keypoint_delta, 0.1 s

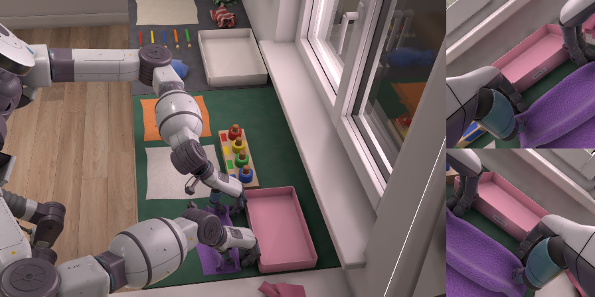R 94 1266 860, 1 100 1, 97 -2 26, 19, tips 22 39 153, 30 78 155, 6 78 154. L 65 1267 1043, 2 100 0, -100 2 -6, 12, tips 22 -44 152, 30 -76 153, 6 -78 154. Base. Camera 1287, 3 69 72, 100 -4 0

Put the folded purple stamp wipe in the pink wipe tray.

R502502501512500503489500497t500508498i500495499m500498499 L502501500505500499496500499t500498500i500501500m500501500
